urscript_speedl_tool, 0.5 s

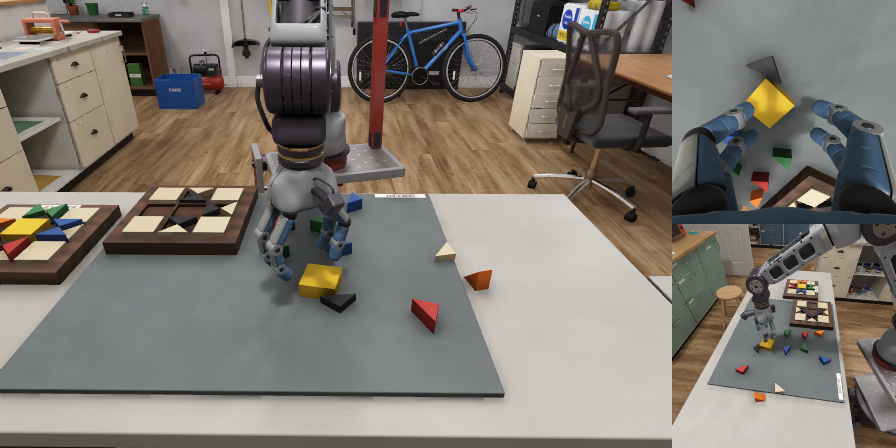R -46 367 538, -1 100 2, -83 0 -56, 65, tips 18 -41 147, 18 40 147, -18 40 147, -18 -40 147. Camera 443, 0 50 86, 100 0 0

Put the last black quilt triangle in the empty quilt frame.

speedl(in_tool([-0.001, -0.019, 0.000, -0.01, 0.02, 0.54]), a=5)
rq_move(122)
set_thumb([0.000, 0.000, 0.000])
set_index([0.000, 0.000, 0.000])
set_middle([0.000, 0.000, 0.000])
set_ring([0.000, 0.000, 0.000])
